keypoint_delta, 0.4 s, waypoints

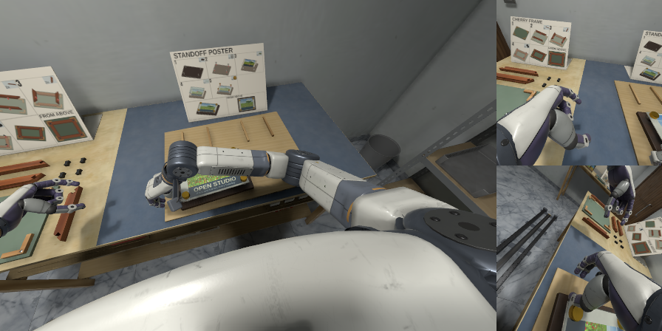R -257 519 206, 0 100 0, -99 0 -13, 38, tips 14 21 124, 24 73 125, 6 73 125, -10 40 66, -21 39 60. L -485 434 190, 48 77 42, 66 0 -75, 38, tips 11 -9 124, 21 -88 125, 5 -36 72, -9 -34 63, -20 -35 59. Base. Head -15 56. Camera 584, 0 83 56, 100 0 0

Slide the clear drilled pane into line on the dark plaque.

R524476514491500516509500485t500500500i500500500m500500500r500500500l500500500 L500500501498501502505501496t500500500i500500501m500500500r500501501l501500500 B500501500
